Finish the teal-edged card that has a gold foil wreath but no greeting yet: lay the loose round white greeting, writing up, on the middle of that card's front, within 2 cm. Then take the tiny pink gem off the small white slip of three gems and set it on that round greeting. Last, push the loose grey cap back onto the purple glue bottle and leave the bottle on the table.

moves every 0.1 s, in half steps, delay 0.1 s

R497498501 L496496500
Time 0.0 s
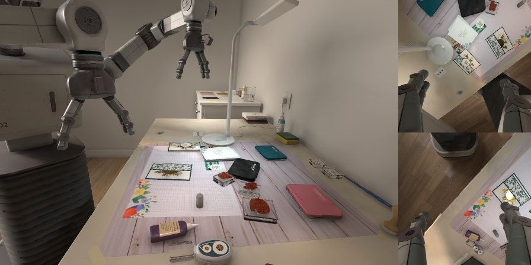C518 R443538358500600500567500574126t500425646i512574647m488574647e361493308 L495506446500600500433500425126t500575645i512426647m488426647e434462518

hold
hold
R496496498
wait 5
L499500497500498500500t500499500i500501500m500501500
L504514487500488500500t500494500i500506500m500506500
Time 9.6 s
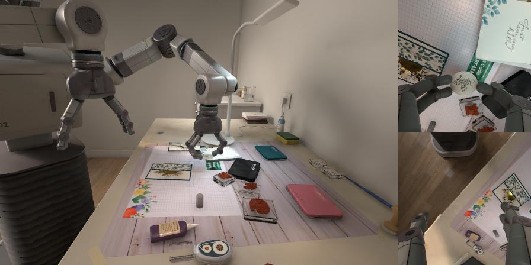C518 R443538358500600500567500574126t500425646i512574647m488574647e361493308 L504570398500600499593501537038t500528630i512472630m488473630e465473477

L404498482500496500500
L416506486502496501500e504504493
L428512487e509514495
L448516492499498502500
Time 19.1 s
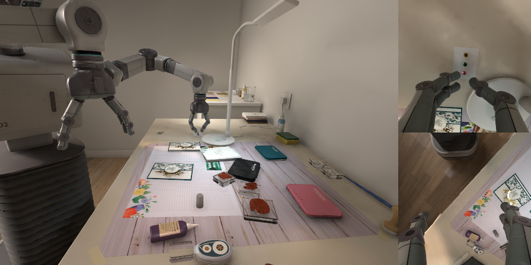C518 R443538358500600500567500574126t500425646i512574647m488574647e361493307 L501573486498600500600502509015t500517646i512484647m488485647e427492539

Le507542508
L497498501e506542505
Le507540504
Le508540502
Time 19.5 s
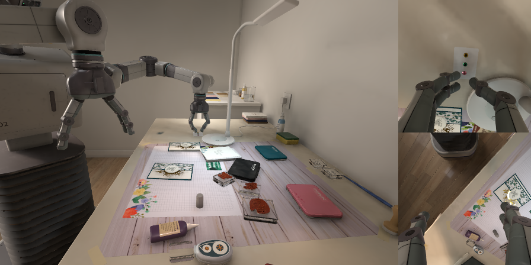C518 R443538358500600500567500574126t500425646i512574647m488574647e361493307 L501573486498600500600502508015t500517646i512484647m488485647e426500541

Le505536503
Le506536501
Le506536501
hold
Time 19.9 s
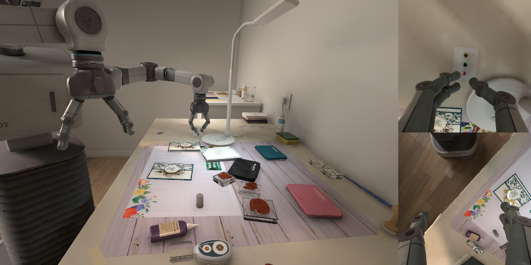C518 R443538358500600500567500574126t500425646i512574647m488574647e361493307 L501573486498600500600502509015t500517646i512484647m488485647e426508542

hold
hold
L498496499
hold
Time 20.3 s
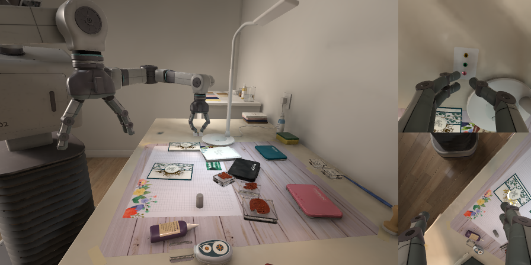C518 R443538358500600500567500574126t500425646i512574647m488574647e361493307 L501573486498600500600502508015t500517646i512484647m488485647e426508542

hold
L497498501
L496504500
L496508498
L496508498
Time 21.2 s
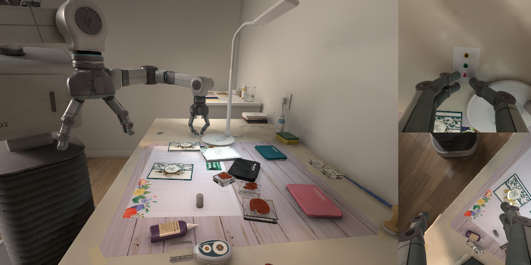C518 R443538358500600500567500574126t500425646i512574647m488574647e361493307 L501576486498600500600502508015t500517646i512484647m488485647e426509542

L498502499
L498502499
L497502501
L497502501
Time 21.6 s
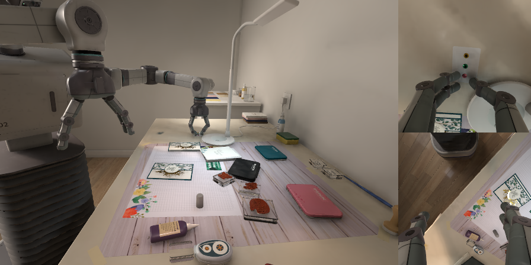C518 R443538358500600500567500574126t500425646i512574647m488574647e361493307 L501578486498600500600502508015t500517646i512484647m488485647e426509542

L497502501
L497496501
hold
hold
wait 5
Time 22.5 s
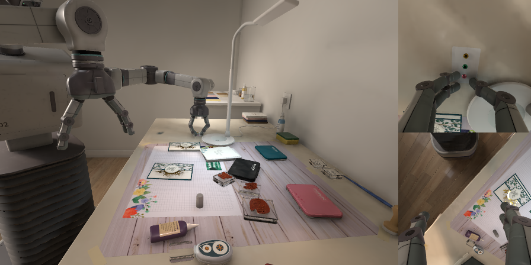C518 R443538358500600500567500574126t500425646i512574647m488574647e361493307 L501578486498600500600502509015t500516645i512484647m488485647e426509542

hold
L496498498
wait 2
L497500501
hold
Lt500497500i500504500m500503500
Lt500495500i500505500m500505500
L497498501i500506500m500505500
Lt500496500i500506500m500505500
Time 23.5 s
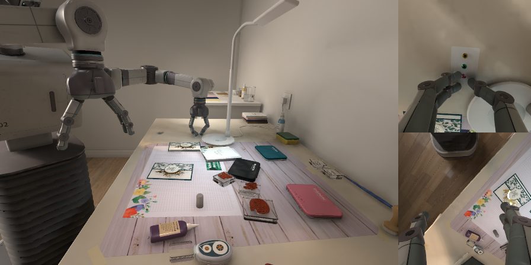C518 R443538358500600500567500574126t500425646i512574647m488574647e361493307 L501578486498600500600502508007t500512645i512489647m488489647e426509542

Lt500496500i500506500m500505500
Lt500496500i500506500m500505500
Lt500496501i500501500m500505500
Lt500501500i500501500m500501500
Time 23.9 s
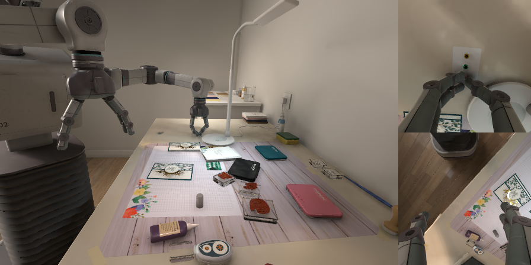C518 R443538358500600500567500574126t500425646i512574647m488574647e361493307 L501578486498600500600502508000t500508645i512495647m488494647e426509542

L498500499t500496498i500505498m500504498
Lt500492496i500509497m500507497
L497498501t500490495i500509496m500508496
Lm500507497
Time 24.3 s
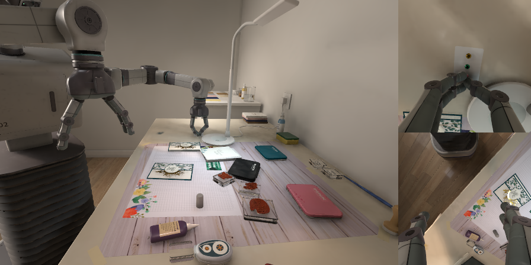C518 R443538358500600500567500574126t500425646i512574647m488574647e361493307 L501578486498600500600502508000t500506644i512496646m488498645e426509542

Lt500491496
hold
hold
L498492499
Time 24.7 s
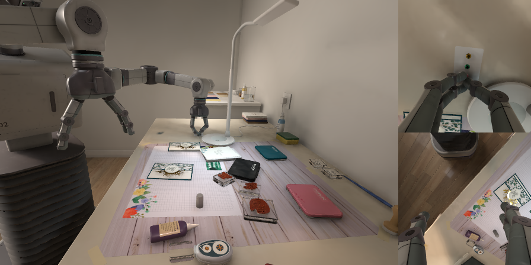C518 R443538358500600500567500574126t500425646i512574647m488574647e361493307 L501578486498600500600502508000t500506645i512496646m488498645e426509542

L498486499
L498480499
L497474501t500492497i500507497m500504499
L496468500t500496498i500505498m500501499
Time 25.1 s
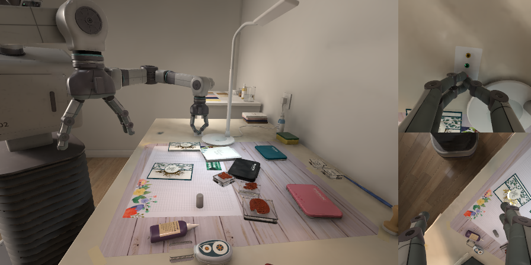C518 R443538358500600500567500574126t500425646i512574647m488574647e361493307 L501575486498600500600502509000t500506645i512496646m488498645e426509542

L496464498t500497499i500504499m500501500
L498462499
L498464499
L498476499i500504498
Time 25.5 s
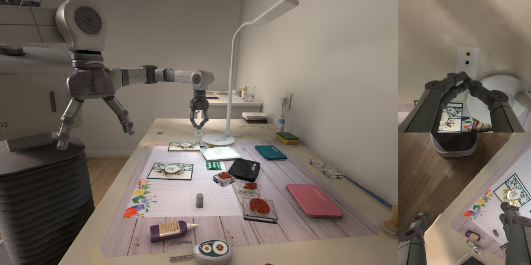C518 R443538358500600500567500574126t500425646i512574647m488574647e361493307 L501568486498600500600502508000t500506645i512496647m488497646e426508542

hold
hold
hold
hold
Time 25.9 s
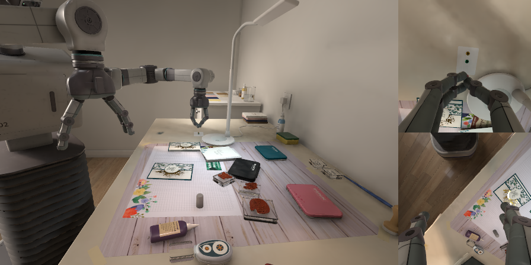C518 R443538358500600500567500574126t500425646i512574647m488574647e361493307 L501567486498600500600502508000t500506645i512496647m488497646e426508542

L493482483500498500500
L489468463500496500500
L483468438500496500500e535510484
L479478421500496500500
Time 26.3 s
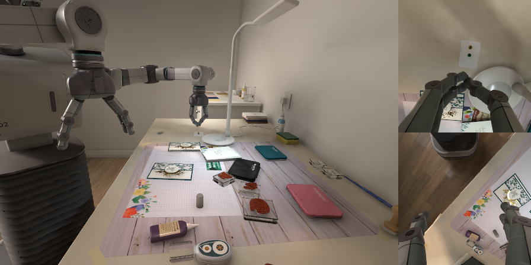C518 R443538358500600500567500574126t500425646i512574647m488574647e361493307 L499563479498600500599502511000t500506645i512496647m488497646e429509541

L474486403500494500500
L473494396498492499500
L471496390498492499500
L472496393500492500500
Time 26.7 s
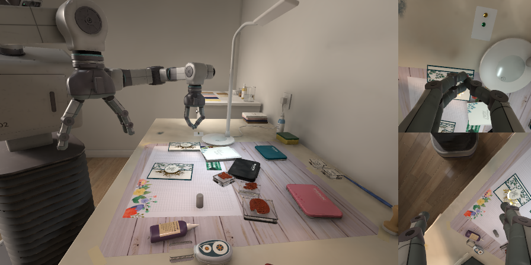C518 R443538358500600500567500574126t500425646i512574647m488574647e361493307 L494561457498600500599502516000t500506645i512496647m488497646e441510534

L473496391500492500500
L471496390497492501500
L470496392497492501500
L470494392500490500500
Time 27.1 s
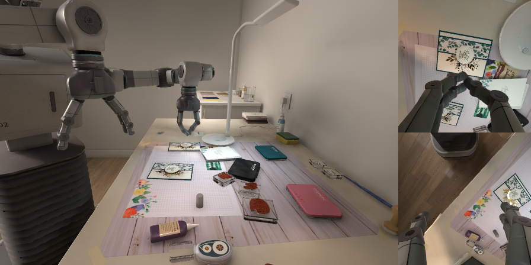C518 R443538358500600500567500574126t500425646i512574647m488574647e361493307 L488561433498600499598502522000t500506645i512496647m488497646e455512521

L472496393500490500500e564508414
L474498394498492499500
L473506396498492499500
L473520400500494500500
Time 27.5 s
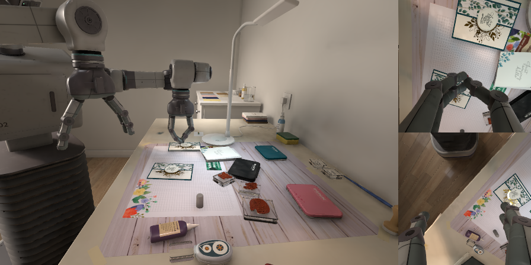C518 R443538358500600500567500574126t500425646i512574647m488574647e361493308 L483562410498600499596502528000t500506645i512496647m488497646e467514503

L478532418500494500500
L483540438
L487538458498498499500
L491528473
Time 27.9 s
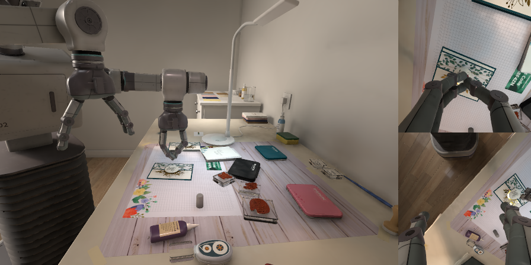C518 R443538358500600500567500574126t500425646i512574647m488574647e361493308 L480570396498600499595502531000t500506645i512496647m488497646e472518490

L494514486498498499500
hold
hold
hold
L496502500
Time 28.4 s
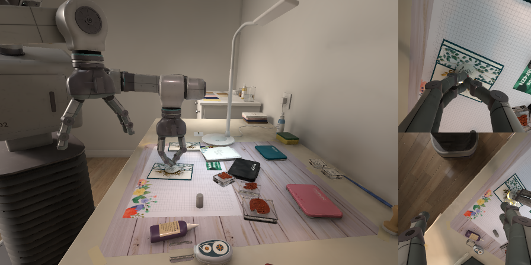C518 R443538358500600500567500574126t500425646i512574647m488574647e361493308 L479572394498600499595502532000t500506645i512496647m488497646e473518488

L496506500501502498500
L496508500
L496508500
L496508500
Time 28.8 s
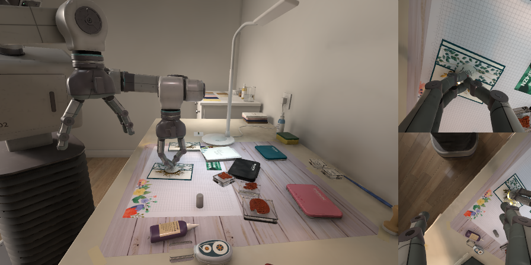C518 R443538358500600500567500574126t500425646i512574647m488574647e361493308 L479574394499600499595502531000t500506645i512496647m488497646e473519488

L497506501
L497502501
L498500499
L498500499
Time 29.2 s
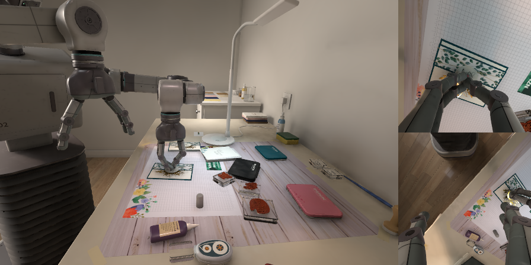C518 R443538358500600500567500574126t500425646i512574647m488574647e361493308 L479576394499600499595502531000t500506645i512496647m488497646e473520488

hold
hold
Lm500501499
Lt500500499i500500499m500498500
Lt500506500i500493500m500492500
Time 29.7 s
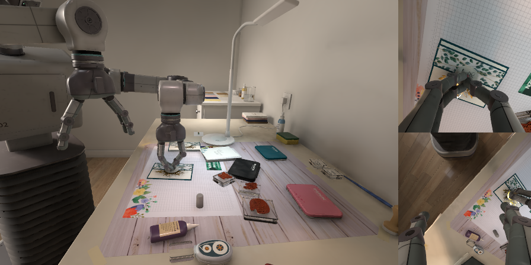C518 R443538358500600500567500574126t500425646i512574647m488574647e361493308 L479576394499600499595502531000t500506645i512496646m488497646e473520488

Lt500510501i500489500m500488501
Lt500509501i500489501
hold
Li500497500
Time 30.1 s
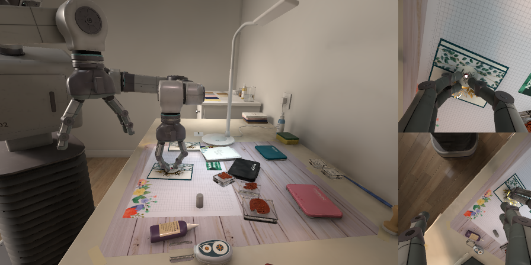C518 R443538358500600500567500574126t500425646i512574647m488574647e361493308 L479576394499600499595502531013t500516646i512486647m488486647e473520488

hold
L496496500t500501500i500499500m500499500
L496492500
L497486501t500502500i500498500m500498500
L497474501t500503500i500496500m500496500
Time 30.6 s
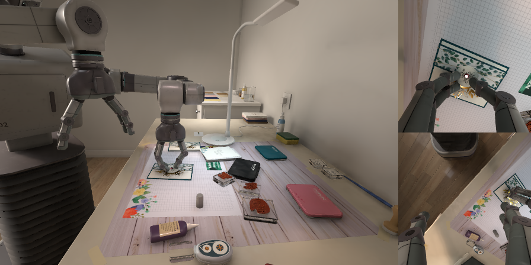C518 R443538358500600500567500574126t500425646i512574647m488574647e361493308 L479576394499600499595502531015t500517646i512484647m488484647e473519488

L497464501t500502500i500498500m500498500
L498456499t500505500i500495500m500495500
L498452499e504484493
L496468498
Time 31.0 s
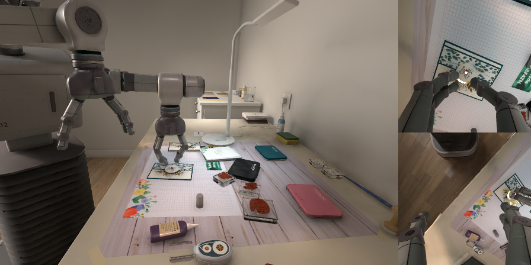C518 R443538358500600500567500574126t500425646i512574647m488574647e361493308 L479568394499600499595502531023t500521646i512481647m488481647e473517488

L497486501
L497496501
hold
R498498499t500503500i500498500m500498500 L499494497t500502500i500498500m500498500
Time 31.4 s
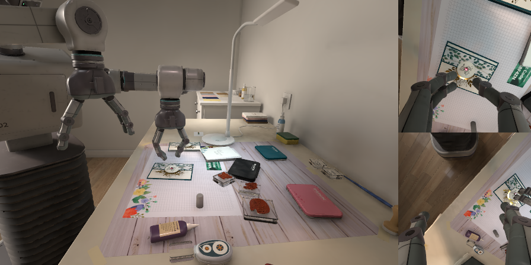C518 R443538358500600500567500574126t500425646i512574647m488574647e361493308 L479566394499600499595502531027t500523646i512478647m488478647e473516488

R505502494501508498500t500508500i500492500m500492500 L504486487500498500500
R513508486503516499500t500512500i500488500m500488500 L510478474i500498500
R521514479504524497500t500511500i500489500m500489500 L517476466499496502500
R525516477504528497500t500508499i500490499m500490499 L518482464499494502500
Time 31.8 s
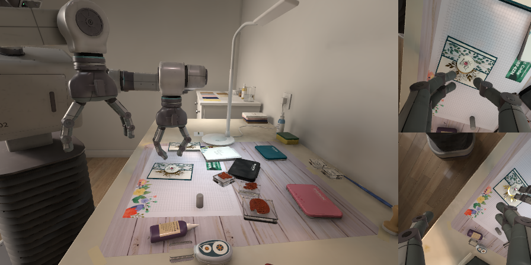C518 R446540355501600502574498567108t500437646i512562647m488562647e362494308 L481563389498600499594503533031t500525646i512476647m488477647e474516483

R524514478506532496500t500506500i500489500m500489500 L518488464499494502500
R523514480506536496500t500505500i500489500m500489500 L518492462500494500500
R521514479506536496500t500506500i500488500m500488500 L519494460500492500500
R520512481506536496500t500507500i500489500m500489500e502508501 L519496460499492502500
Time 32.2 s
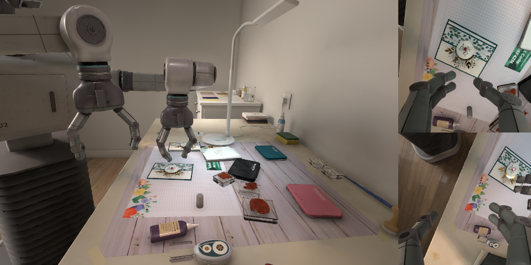C518 R452544351503600505589494546089t500444646i512549647m488549647e362497307 L486561381497600499593504537031t500525646i512476647m488476647e476516474

R519512480506536496500t500508500i500489500m500489500e502504501 L518496462497492501500
R518510482504538495500t500508500i500488500m500488500 L519496460497492501500
R518512482504538495500t500509500i500488500m500488500 L519498460500492500500
R520510483506536496500t500509500i500494500m500494500 L519496460500492500500
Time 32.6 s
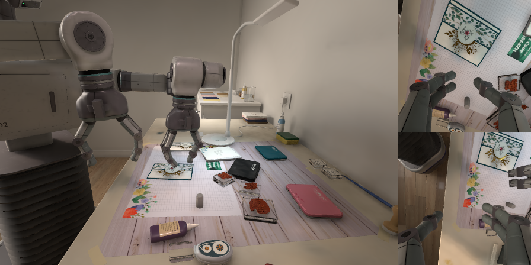C518 R457547347508599508598491519066t500453646i512536647m488536647e362498307 L491561372495600498590505543031t500525646i512476647m488476647e476515466

R517512484506536496500t500509500i500495500m500495500 L519496460499492502500
R516510486506536496500t500509500i500496500m500496500 L518496462497494501500
R516510486506538496500t500504500i500499500m500499500 L518498462497494501500
R517510484507536495500t500507499i500493499m500493499 L518500462497492501500
